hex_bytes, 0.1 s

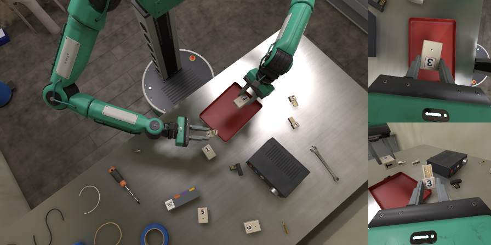R 43 891 202, 98 21 -6, -4 -11 -99, 27. L 206 887 350, -38 88 -28, -57 1 82, 39. Camera 1032, -5 96 27, 100 5 0

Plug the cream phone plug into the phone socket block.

8117A48298FB73D7A9FEF800800800800800800BB5
